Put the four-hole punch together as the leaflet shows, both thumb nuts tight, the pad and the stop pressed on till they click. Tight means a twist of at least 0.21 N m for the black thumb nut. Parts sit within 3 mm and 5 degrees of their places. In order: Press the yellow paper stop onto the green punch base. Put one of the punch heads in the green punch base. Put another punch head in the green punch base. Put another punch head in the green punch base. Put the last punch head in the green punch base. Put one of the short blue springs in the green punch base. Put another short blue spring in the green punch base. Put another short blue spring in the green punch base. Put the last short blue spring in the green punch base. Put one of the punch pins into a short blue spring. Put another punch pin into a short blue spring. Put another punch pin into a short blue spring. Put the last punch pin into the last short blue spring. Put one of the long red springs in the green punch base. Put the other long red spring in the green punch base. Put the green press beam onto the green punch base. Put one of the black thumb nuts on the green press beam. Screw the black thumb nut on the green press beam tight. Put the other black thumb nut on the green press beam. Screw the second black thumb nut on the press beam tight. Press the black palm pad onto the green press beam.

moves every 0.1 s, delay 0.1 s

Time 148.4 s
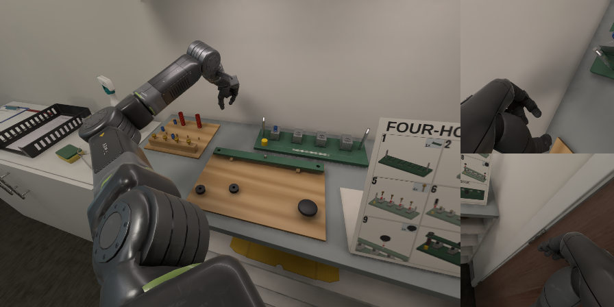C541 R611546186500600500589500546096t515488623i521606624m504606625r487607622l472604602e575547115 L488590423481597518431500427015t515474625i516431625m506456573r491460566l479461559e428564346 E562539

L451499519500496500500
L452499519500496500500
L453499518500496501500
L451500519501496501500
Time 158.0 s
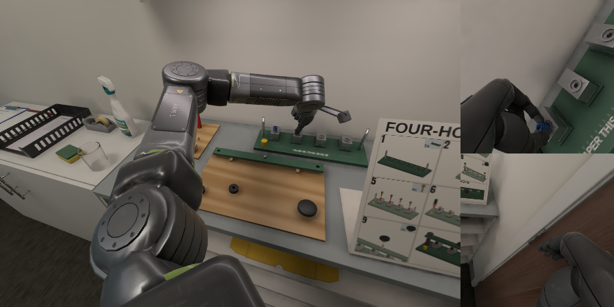C541 R611546186500600500589500546096t515488623i521606624m504606625r487607622l472604602e575547115 L553607399479596518443503418003t515467624i516443625m507456566r490459559l479459553e472547361 E562539

L500498500t500499500i500501500
Lt500501500i500499500
Lt500501500i500499500
Lt500502500i500498500
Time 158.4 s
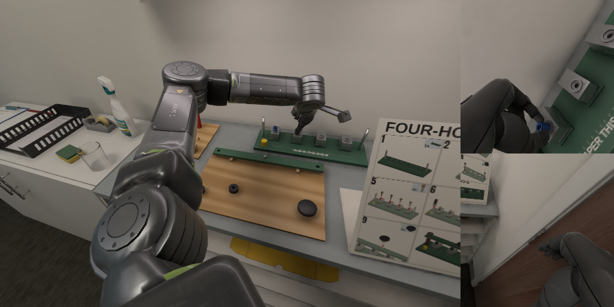C541 R611546186500600500589500546096t515488623i521606624m504606625r487607622l472604602e575547115 L554607399479596518443503418004t515468624i516442626m507456566r490459559l479459553e472547361 E562539

L500498500t500503500i499497500
L500492499t500505500i499493500m500500501r500500501l500500501
L499484500t500501500i499496500m500500502r500500502l500501502
L493474501t500505500i499493500r500500503e493492498
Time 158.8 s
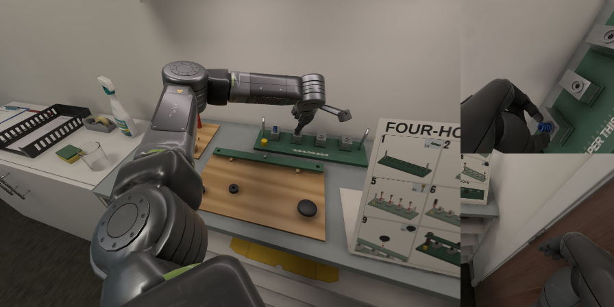C541 R611546186500600500589500546096t515488623i521606624m504606625r487607622l472604602e575547115 L554604399479596518443503418010t515472624i515437626m507456567r490459560l479459554e471546361 E562539

L485466503t500502500i500495500m500500502r500499503e486492498
L471468507499498500500m500500502r500500503l500500502e474498497
L457477511499496500500m500500502e464507496
L449487512499495500500m500500502r500500502l500500502e461512494
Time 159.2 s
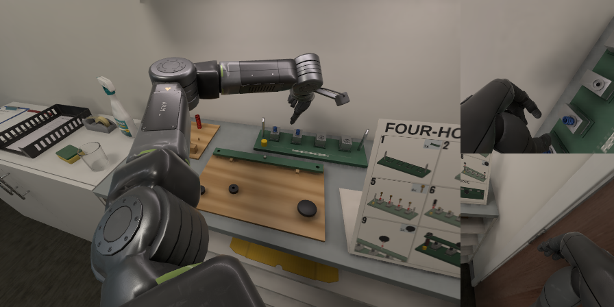C541 R612546186500600500589500546096t515488623i521606624m504606625r487607622l472604602e574547115 L547593401479596518444503417015t515474624i515432626m507456569r490458563l479460556e465544360 E562539

L447494513500494500500m500500502r500501502l500500502e461515492
L448499513500493501500m500500502
L448499513499493501500m500500502
L448499513499494500500m500500502l501500501
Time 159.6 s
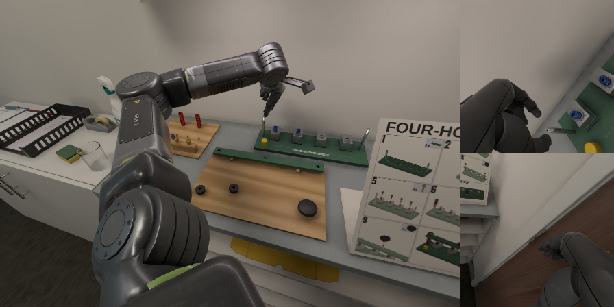C541 R611546186500600500589500546096t515488623i521606624m504606625r487607622l472604602e575547115 L522590407477596515452502412016t515474624i515431626m507456572r490460566l478460558e444553355 E562539

L448499513500494500500
L448500513500493501500m499500502l500501501
L449500512500493501500
L448499513500494500500m500500501e477521483
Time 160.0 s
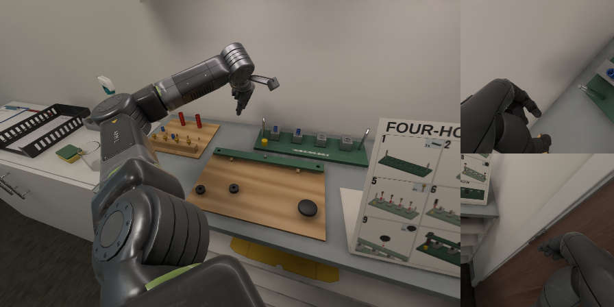C541 R611546186500600500589500546096t515488623i521606624m504606625r487607622l472604602e575547115 L501590412476596512460502408015t515474624i515431626m506456573r490460566l479460559e434559350 E562539

L448499513499494500500e480519484
L449500513499493500500l501500500e485518486
L448500513500493501500
L450499513500494501500
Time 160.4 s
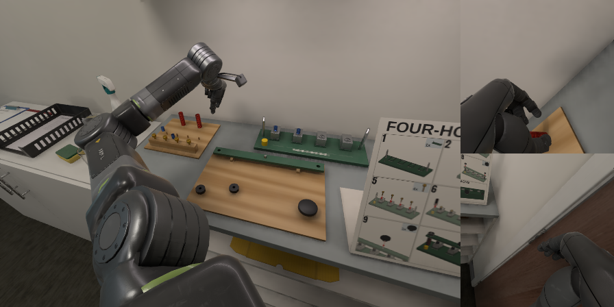C541 R611546186500600500589500546096t515488623i521606624m504606625r487607622l472604602e575547115 L475590419476597508470501404015t515474624i515431626m507456574r490460566l479461560e423569342 E562539

L449500513500494501500
L449499513500494500500
L449499513500493500500e494508492
L449501513500493501500
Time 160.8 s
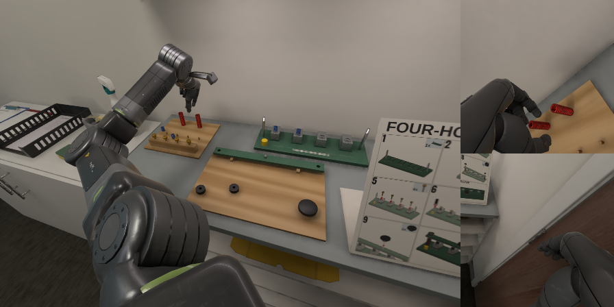C541 R611546186500600500589500546096t515488623i521606624m504606625r487607622l472604602e575547115 L455590424475597506478501402015t515474624i515431626m507456574r490460566l479461560e420571338 E562539

L449504512500494501500
L452511512500494500500
L455519511500494500500
L465529509500496501500e497508494
